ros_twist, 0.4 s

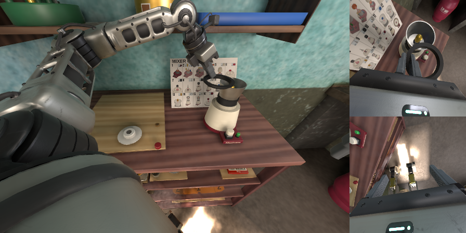R 377 -145 257, 0 0 -100, 0 -100 0, 110. L 521 244 265, 53 -27 -80, -46 -89 0, 11. Head 42 42. Camera 103 56 435, 56 50 -66, 66 -75 0

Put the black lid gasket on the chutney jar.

right_twist: {linear: {x: 0.000, y: 0.000, z: 0.000}, angular: {x: 0.00, y: 0.00, z: 0.00}}
right_gripper: {position: 0.110}
left_twist: {linear: {x: 0.164, y: -0.055, z: -0.009}, angular: {x: 0.00, y: -0.01, z: 0.41}}
left_gripper: {position: 0.000}
head: {pan: 0.00, tilt: 0.00}
